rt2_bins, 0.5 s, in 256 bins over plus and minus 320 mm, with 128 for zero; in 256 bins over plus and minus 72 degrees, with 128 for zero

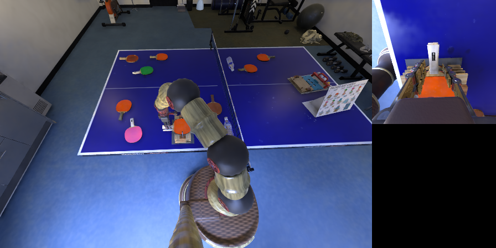R 556 309 131, 1 -7 -100, 100 1 1, 46. Base. Head -3 60. Camera 46 194 1037, 49 -3 -87, -5 -100 0

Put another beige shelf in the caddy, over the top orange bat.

0 128 128 170 128 128 128 167 128 128 128 128 128
